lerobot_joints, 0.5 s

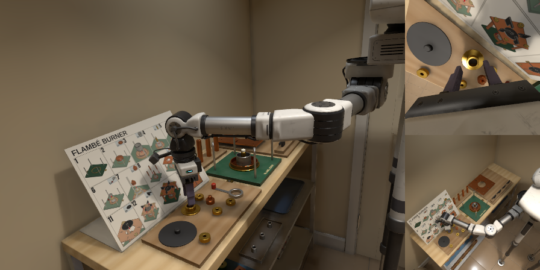R joints -85 88 88 69 92 91 146, 642 489 61, 0 0 -100, 76 -65 0, 48. Torso joints 668. Base. Camera 176 1033 482, 56 -77 -31, -82 -56 -10
{"j1.pos": -85.1, "j2.pos": 88.5, "j3.pos": 88.4, "j4.pos": 69.0, "j5.pos": 92.0, "j6.pos": 90.9, "j7.pos": 146.4, "grip.pos": 44, "t1.pos": 668.2, "forward.pos": 0.0, "left.pos": 0.0, "turn_left.pos": 0.0}

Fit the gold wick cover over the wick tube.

{"j1.pos": -85.1, "j2.pos": 87.1, "j3.pos": 89.4, "j4.pos": 69.1, "j5.pos": 93.0, "j6.pos": 89.5, "j7.pos": 146.3, "grip.pos": 44, "t1.pos": 668.2, "forward.pos": 0.1, "left.pos": 0.0, "turn_left.pos": 0.0}
